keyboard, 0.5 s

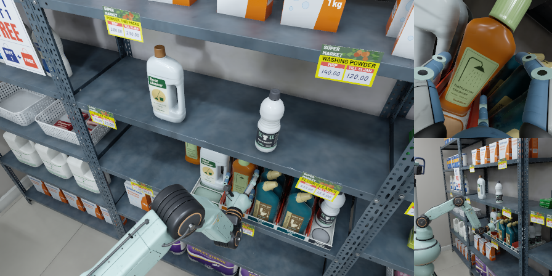R 150 929 736, 34 -1 94, 94 1 -34, 125, tips 0 -71 147, 61 36 147, -61 36 147. Base. Camera 1071, 0 69 72, 100 0 0

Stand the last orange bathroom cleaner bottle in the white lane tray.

> a53 f1 s17 e1 j1 x1
